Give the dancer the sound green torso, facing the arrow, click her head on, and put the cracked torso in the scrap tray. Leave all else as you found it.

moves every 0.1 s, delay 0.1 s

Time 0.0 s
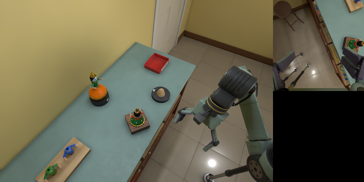C553 R549639306470593478443501582120e619638367

hold
B505500500
B516500500
B532500500
B546500501
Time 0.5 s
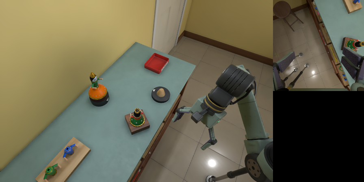C553 R546638308470593478443500582120e617638368

B555500501
B558500500
B555500500
B548500500
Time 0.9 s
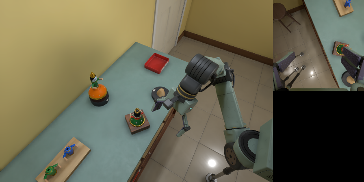C553 R526639320470593478443501582120e599638379

B534500501
B519500500
hold
hold
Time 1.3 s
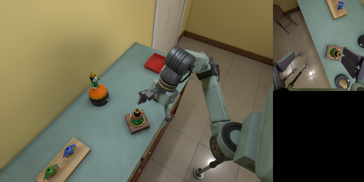C553 R515639327471593478442501582120e585638388

hold
hold
hold
hold
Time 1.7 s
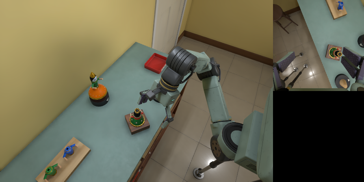C553 R515639327470593478443501582120e585638388

hold
R498500500
R491502502499503501500
R478505507496508504500e506500501
R464508515494513506500e512498501
R452511525493517509500e515497501
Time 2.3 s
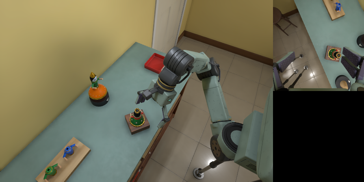C553 R511640328467592478447502585120e586638388

R442514537493520512500e517498501
R439517550494522515500e519498501
R442518563496523516500e522498501
R450518571498523517500e523499501
